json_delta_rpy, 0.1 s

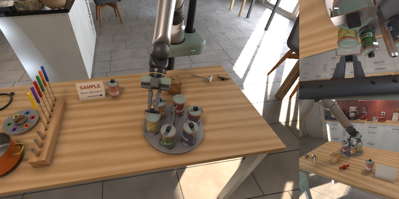R 690 -248 147, 66 -24 -71, 34 94 0, 17. Base. Camera 1168 -326 667, -71 10 -70, 15 99 -2

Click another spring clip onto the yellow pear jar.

{"arm": {"position": {"x": 0.2, "y": 0.5, "z": -6.1}, "grip": 0.07}}
